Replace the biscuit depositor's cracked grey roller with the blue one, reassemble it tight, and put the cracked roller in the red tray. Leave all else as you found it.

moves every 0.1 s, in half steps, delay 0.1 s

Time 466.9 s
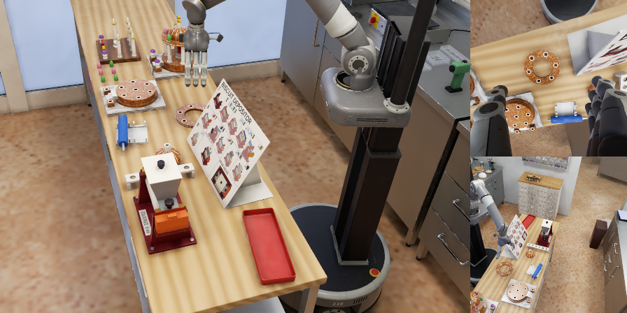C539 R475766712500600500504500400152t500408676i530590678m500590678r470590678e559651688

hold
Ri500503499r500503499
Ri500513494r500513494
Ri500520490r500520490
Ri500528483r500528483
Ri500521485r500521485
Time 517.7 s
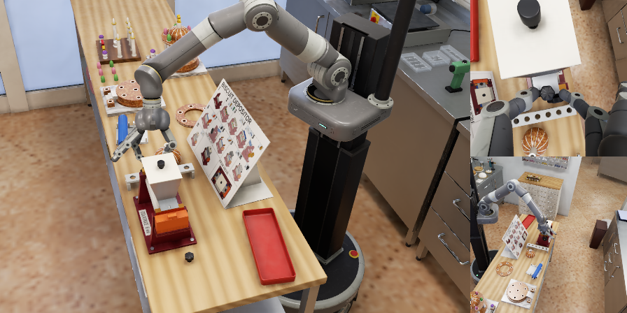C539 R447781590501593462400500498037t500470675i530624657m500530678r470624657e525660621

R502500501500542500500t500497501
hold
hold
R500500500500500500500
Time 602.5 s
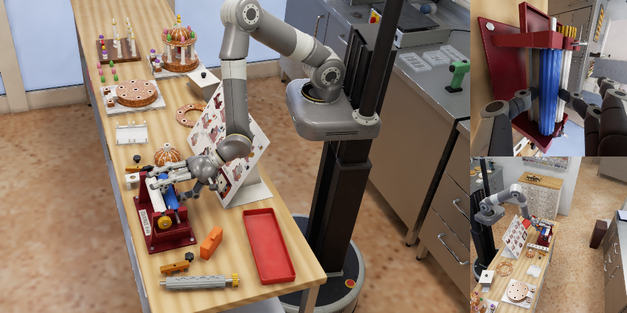C539 R463798566425560474443420480040t500466676i530599675m500529678r470595676e513667626

R522480509i500519487m500506500r500517491
R534472511i500517488r500516490e520472510
R541470510503498499500i500512491r500513490
R546474486510488495500i500507494r500511491
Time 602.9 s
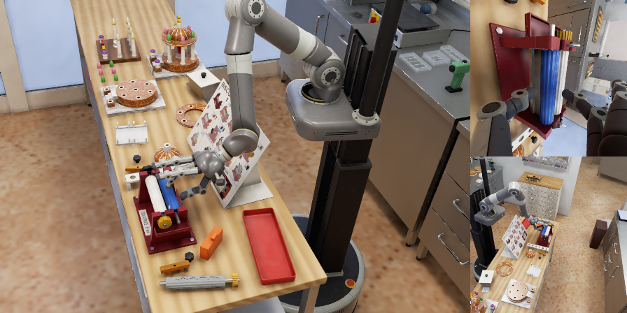C539 R468794568425560473443420480052t500462676i530617663m500536678r470613666e516662628

R550484453518478492500
R553492430528470489500
R551496417533464487500i500504497e542476465
R549496418531464486500r500501499
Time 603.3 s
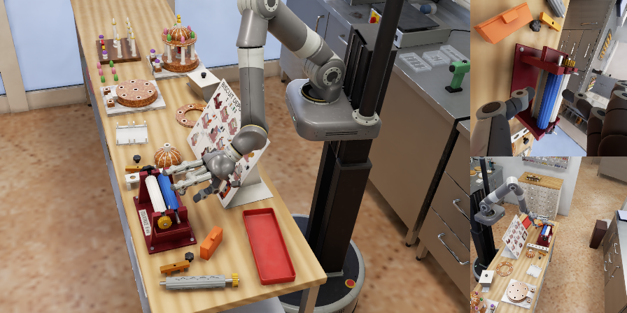C539 R479790560432568471444427461052t500461676i530621660m500537678r470624658e525655624

R547496422528464487500i500503497
R545498427526466489500i500501499
R540498434523470490500
R536498439523472490500
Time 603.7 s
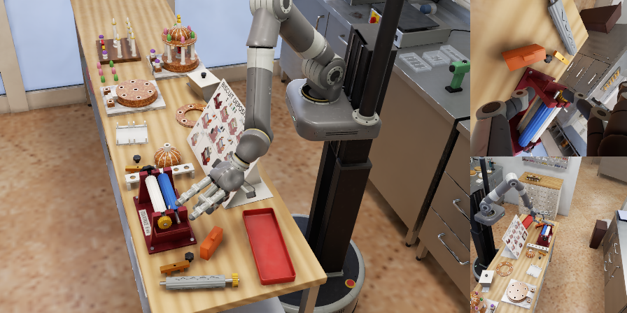C539 R492790540448581472454446429052t500461676i530625657m500537678r470624657e533652615

R537502437523472490500e499516474
R539508433523472490500e465536484
R539518433526470489500e452552479
R540532430528466489500
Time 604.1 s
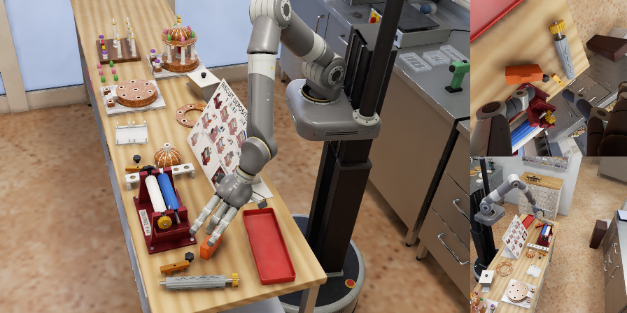C539 R501791526460589478468464412052t500461676i530625657m500537678r470624657e532656609

R543548427528466489500
R545560429526468489500
R540562434524468488500
R535556443521472491500
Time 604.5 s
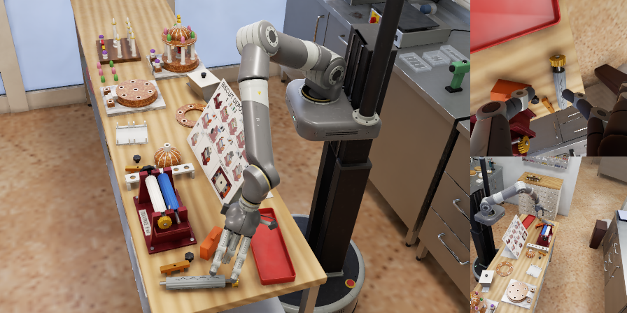C539 R510803510473596489490486401052t500461676i530625657m500537678r470625657e524673597

R529546453517476494500
R521532467512484496500
R512520481505492498500
R506510490503494499500
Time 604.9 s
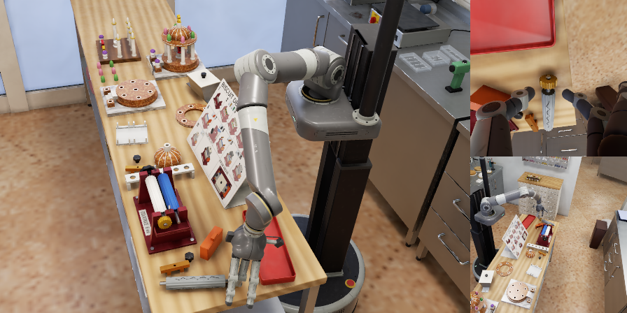C539 R516812501479598498505499400052t500461676i530625657m500537678r470625657e524690586

R502504494
hold
hold
hold
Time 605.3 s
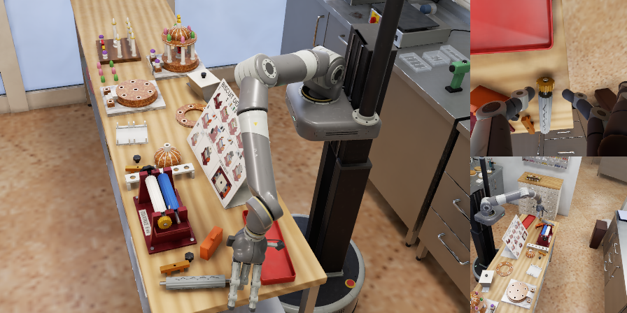C539 R517813500479598499507500400052t500461676i530625657m500537678r470625657e524693584

R500518506500498500500
R498536510500496500500
R499540508
R499532502
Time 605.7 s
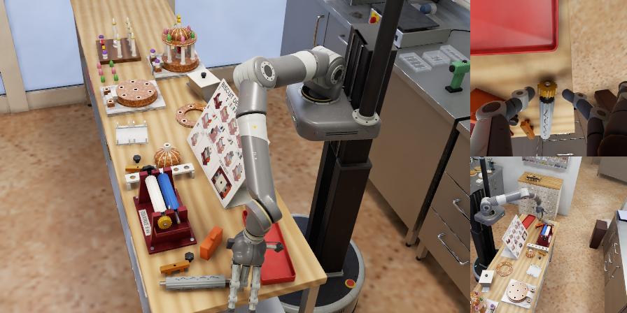C539 R516818501479598498509500400052t500461676i530625657m500537678r470625657e524695584

R499520502
R500506500
hold
hold
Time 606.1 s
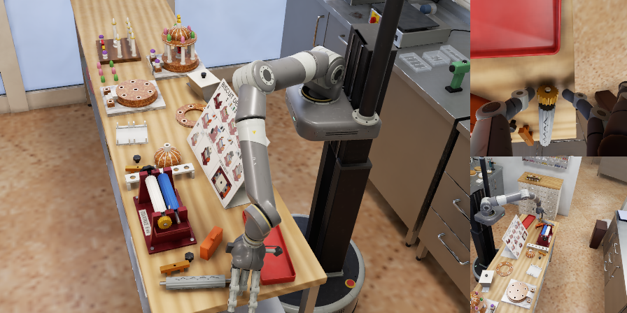C539 R516822501479598498509500400052t500461676i530625657m500537678r470625657e523698583

Rt500508500m500492500
Rt500512500m500488500
Rt500512500m500488500
Rm500488500
Rt500501500m500496499
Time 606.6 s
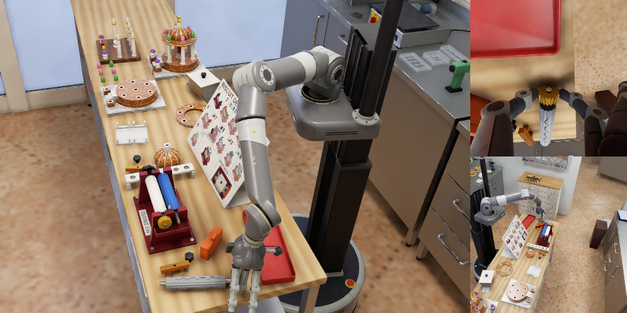C539 R516822501479598498509500400035t500470676i530625657m500528678r470625657e523698583

Rt500505498i500495504m500490496r500496504
Rt500510496i500493506m500483493r500493506
Rt500512496i500493506m500483494r500493506
R508500501t500513496i500492506m500482494r500492506
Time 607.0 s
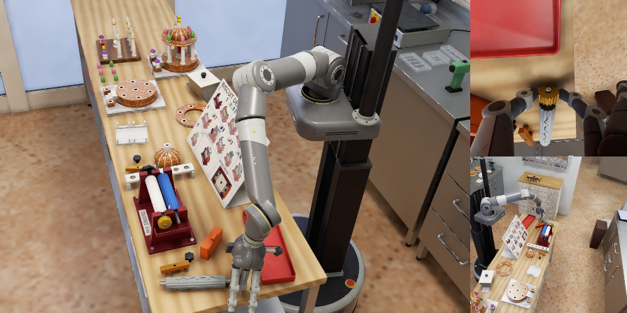C539 R516822501479598498509500400034t500470676i530621660m500527678r470622660e523698583

R525498503i500492506r500492506
R533498504i500492506r500492506
R529498503i500492505r500492505
R521498502i500492505r500492505
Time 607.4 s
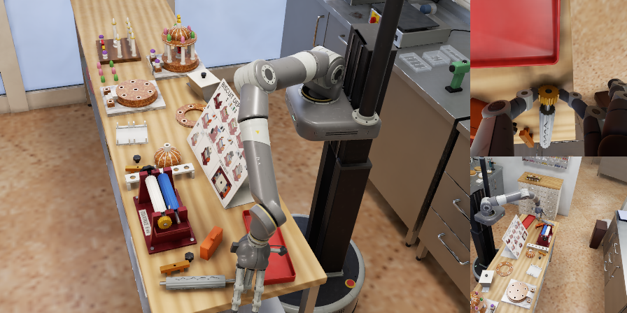C539 R521822502479598498509500400033t500470676i530612667m500527678r470612667e525697583

R512500502i500492505r500492505
R506500502i500492505r500492505
hold
hold
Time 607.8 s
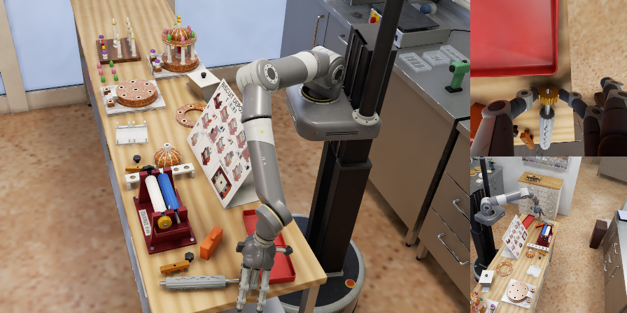C539 R524822502479598498509500400033t500470676i530602673m500527678r470603673e526696582

hold
R500482500
R499464502
R488454508498508499500
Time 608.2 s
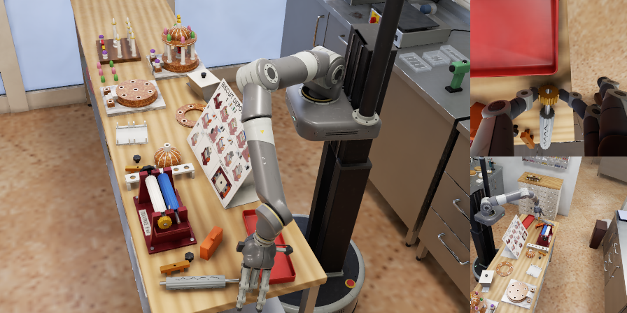C539 R524821502479598498509500400033t500470676i530599675m500527678r470599675e526695582

R475450516497520501500
R453452527494534504500
R438460538494546504500
R430464542492552503500e501458526
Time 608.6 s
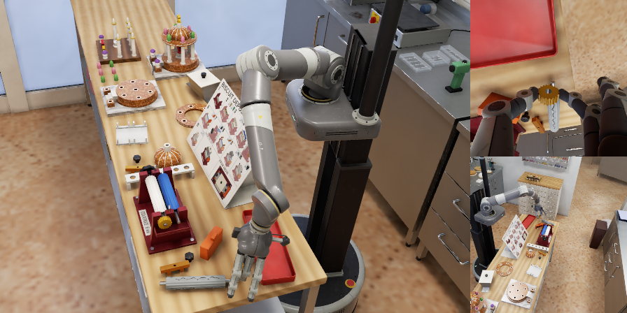C539 R518810505477597498494497400033t500470676i530599675m500527678r470599675e525686587

R430464542492552503500
R430462542493552506500
R430462542493552506500
R428462541493552506500
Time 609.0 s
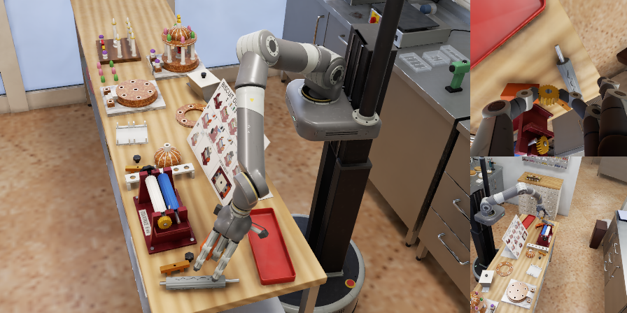C539 R503802515474597502455490411033t500470676i530599675m500527678r470599675e525677593

R428462543494552504500
R430462543494552504500
R430464542493550506500
R431464540493550506500
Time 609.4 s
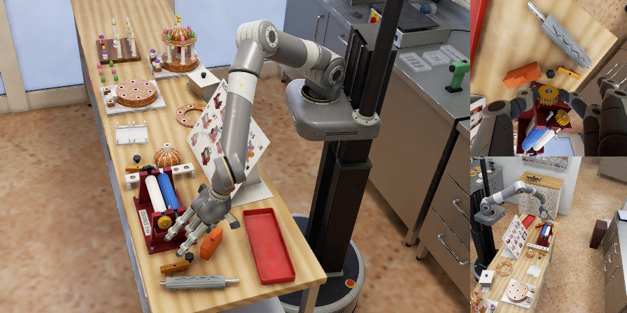C539 R487793524473596508424483437033t500470676i530599675m500527678r470599675e524672599

R439470536494546504500
R458496525497530503500
R480522512497514501500
R495530502499504502500
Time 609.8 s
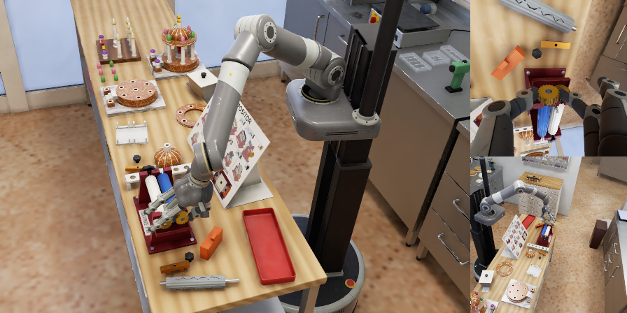C539 R473788532473596512408478466033t500470676i530599675m500527678r470599675e523670602

R498522499
R502516501
R500510500
R500504500
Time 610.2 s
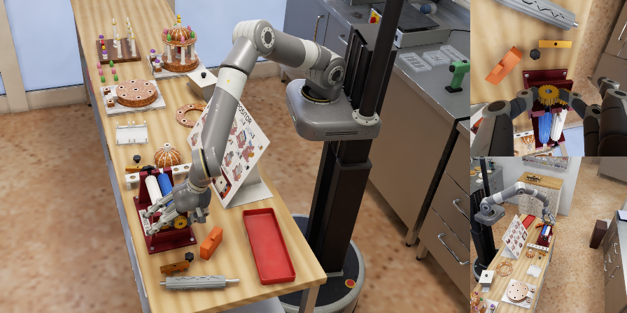C539 R473794532473595512408478468033t500470676i530599675m500527678r470599675e522673601

hold
hold
hold
R499504502
R499508502
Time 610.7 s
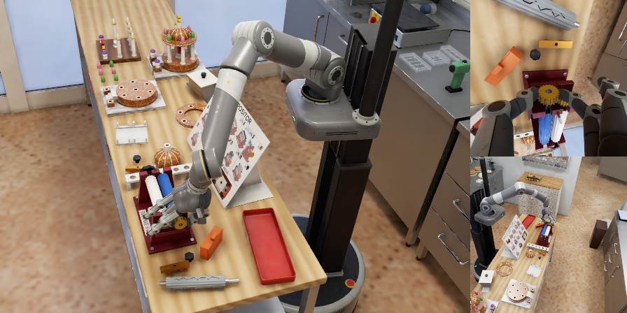C539 R473794532472595512408478468033t500470676i530599675m500527678r470599675e522673600

R499512502e505502493
R499510502e505502493
R502508501
hold
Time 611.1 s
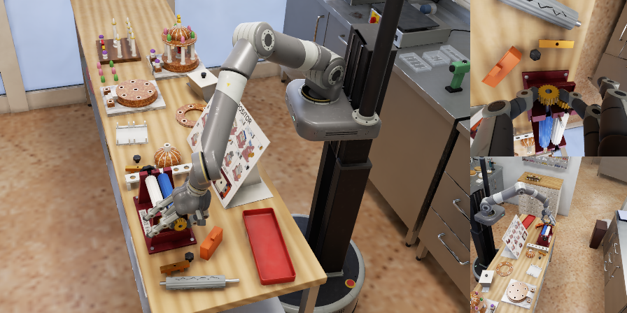C539 R473796533472595512408478468033t500470676i530599675m500527678r470599675e522674599

R500502500
R499502502
hold
R498500506
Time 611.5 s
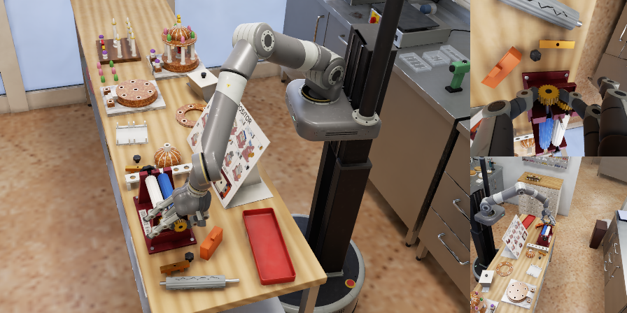C539 R473797533472595512408478468033t500470676i530599675m500527678r470599675e522675599

R497500507
R497500507
R499500508
R499500508
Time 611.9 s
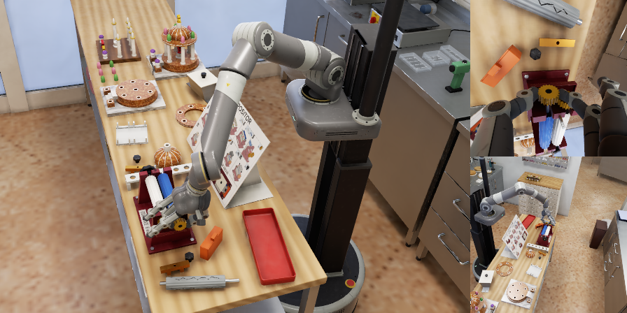C539 R472797534473595512408478468033t500471676i530599675m500527678r470599675e522674600

R498500506
hold
hold
R499502502t500509498m500486496
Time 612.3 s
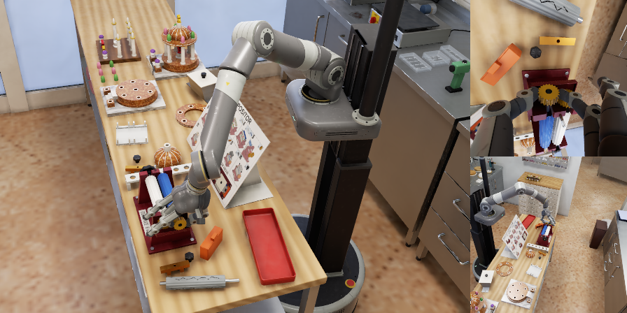C539 R472797534473595512408478468033t500471676i530599675m500527678r470599675e521674601

Rt500503499m500495499
Rt500499500m500501500
Rt500498500m500502500
Rt500496500m500502499
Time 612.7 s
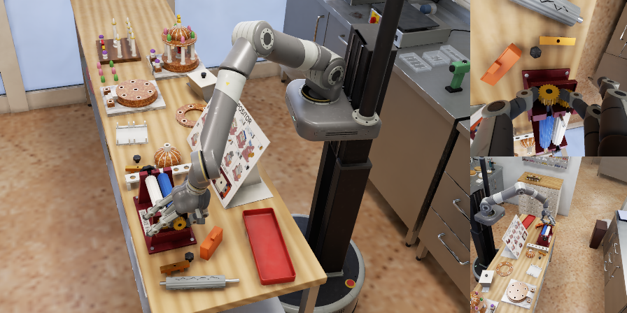C539 R472797535473595512408478468035t500470675i530599675m500529678r470599675e521674601

Rt500496500
Rt500496500m500502500
Rt500496501m500503501
R501500503499500502500t500495501
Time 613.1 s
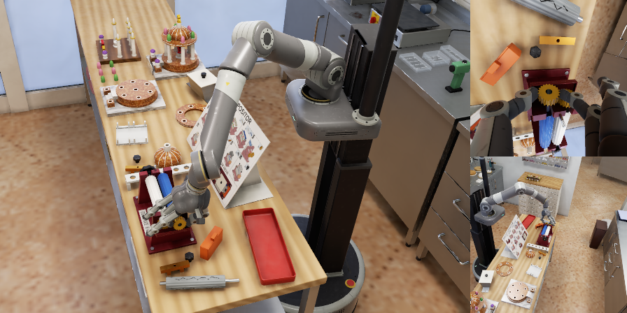C539 R472797535473595512408478468037t500469675i530599675m500529678r470599675e521674601

R502498501496500509500
R504496500495500518500t500495501m500503500
R509496499495500519500m500501500
R508494501492500521500
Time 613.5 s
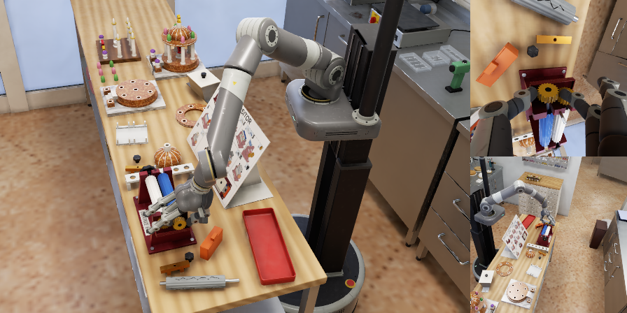C539 R472796535464593510410469468043t500466675i530599675m500532678r470599675e524671600

R508494501492500521500m500499500
R508494501495500519500
R505496498498500512500t500501500i500509495r500508495
R503498499499500504500t500502500i500514491r500515491
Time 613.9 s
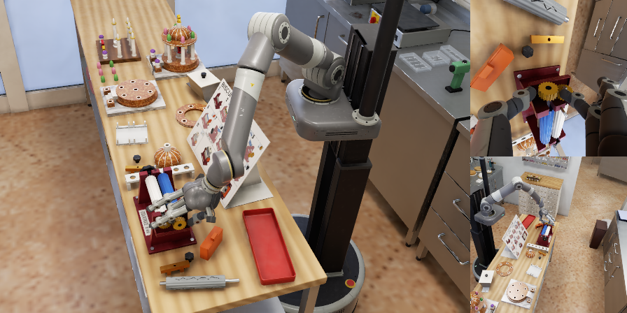C539 R474795535452587506416455470045t500464676i530599675m500532678r470599675e532665597

R499500502i500518488r500516490
Ri500516488r500514490
R500500500t500504500i500513489m500496500r500512490
Rt500505500i500508493m500495500
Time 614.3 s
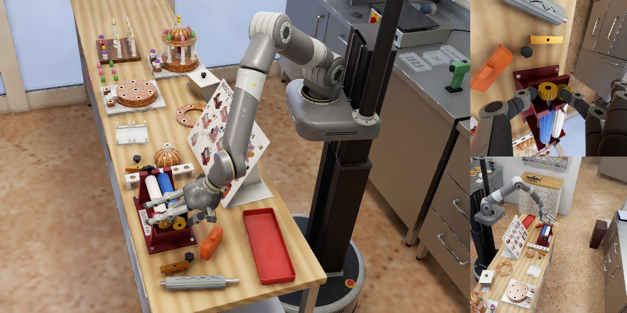C539 R474795535451587505416455471043t500465676i530617664m500532678r470616664e533665597

Rt500505500m500495500
Rt500505500m500495500
Rt500505500m500495500
Rt500501500m500499500
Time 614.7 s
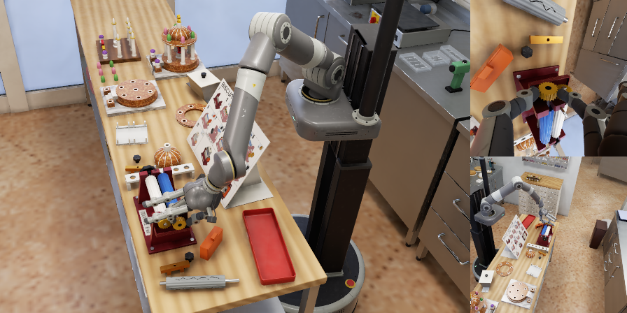C539 R474795535451587505416455471032t500471676i530625657m500526678r470622660e533665597

Rt500503499i500497502m500494498r500501499
Rt500504498i500493506m500492497r500497502
R499500502i500493506r500494505
R498500506t500505499i500492506m500492498r500494505
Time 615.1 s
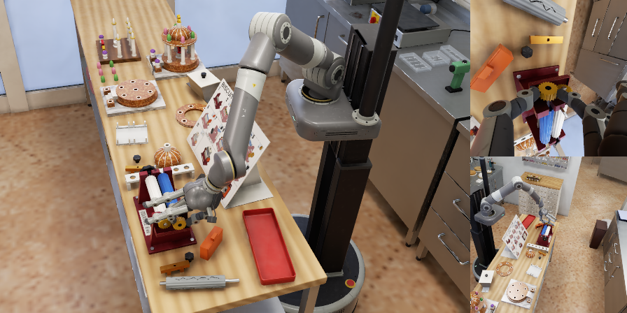C539 R474795535451587505416455471031t500471676i530620660m500525678r470618663e533665597

R496500509i500492506r500496503
R496500509i500492506
R496498509i500492505r500498501
R496498509i500492505r500498501
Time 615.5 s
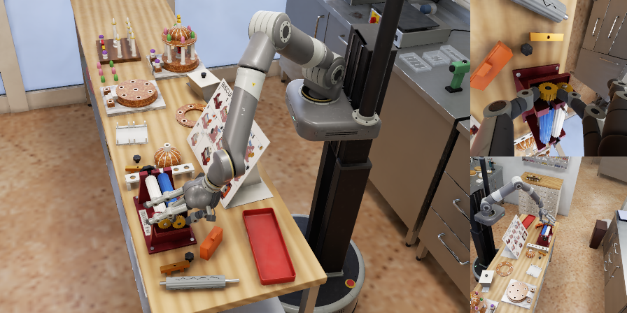C539 R473795537451587505416455471030t500471676i530611667m500525678r470612667e533664597

R496500509i500492505r500497502
R496500509i500493504r500495503
R498500510
hold
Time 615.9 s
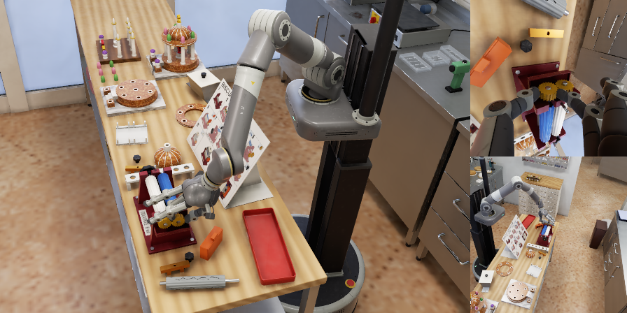C539 R472795539451587505416455471030t500471676i530602673m500525678r470608670e532664598

Rr500496502
hold
hold
R500498500t500503499m500496499
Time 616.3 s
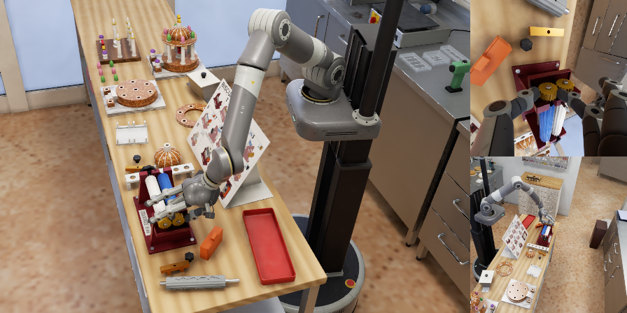C539 R472795539451587505416455471030t500471676i530601673m500525678r470604672e532663599

Rt500499500m500499500r500502499
R500498500t500498500m500501500
R502498501t500497500m500503500
R502496501t500496500m500504500
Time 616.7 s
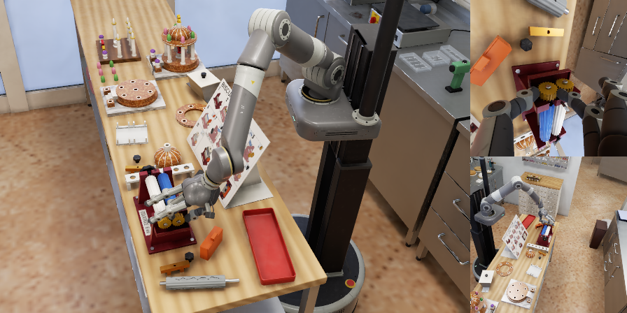C539 R472795539451587505416455471032t500470676i530601673m500526678r470605672e532663599

R504494500t500493500i500507496m500509500r500506496
R509484499t500485500i500515491m500516500r500512492
R515472499t500479500i500518488m500522500r500515490
R522458500499500502500t500474500i500515490m500525500r500512491
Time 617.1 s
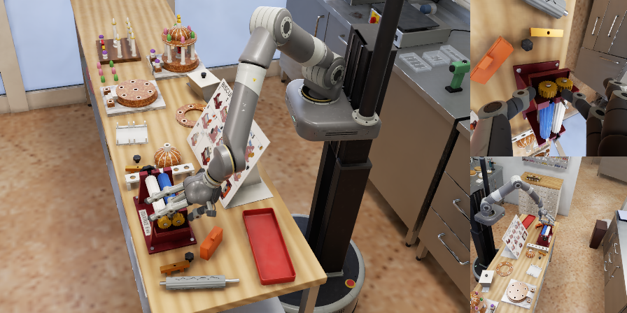C539 R474792539451587505416455471055t500460676i530611668m500538679r470613666e533662600

R522452504496500505500t500479500i500510492m500521500r500508493
R508460518489500513500i500506495m500513499r500505496
R491472535479500520500
R481478555478500517500i500502498
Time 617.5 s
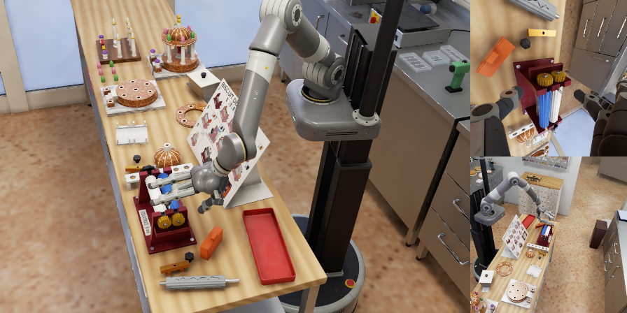C539 R476783541445583499420447474101t500438676i530623658m500561678r470624658e539654603

R475478570482500512500
R468478584484500507500
R464480593489498502500
R462480599491498501500r500500499
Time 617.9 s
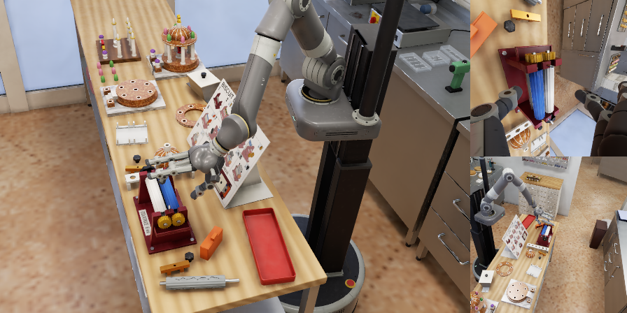C539 R470778557438578488424437482103t500436676i530624657m500563678r470624657e546645612

R462480599489498500500
R464482593490498498500r500501499
R466484588493498497500
R459490585491498495500
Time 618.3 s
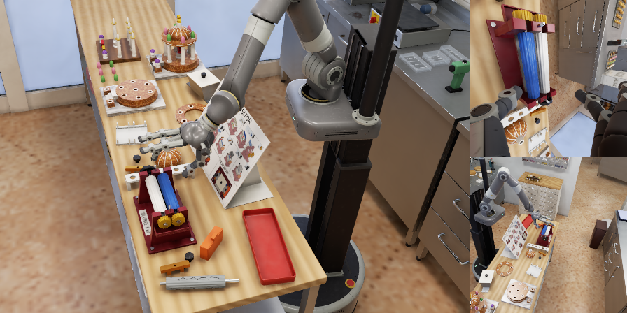C539 R462773579439577482424436485103t500436676i530624657m500563678r470625656e546639626

R452500584492500488500
R443512585493500480500
R438524583493500474500
R436536576494502470500
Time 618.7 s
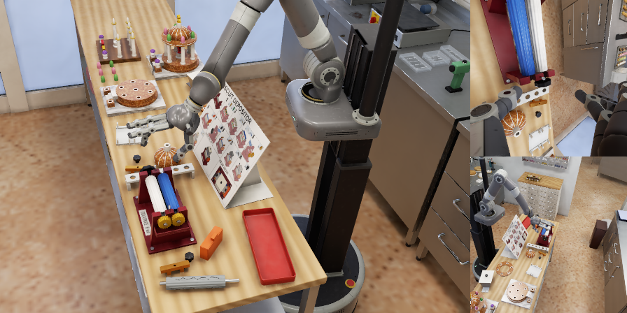C539 R451775597448582477417445488103t500436676i530624657m500563678r470625657e541639640

R439546569499502470500e438540495
R443558557505504470500e432552471
R447570553512506470500
R453578544516506470500
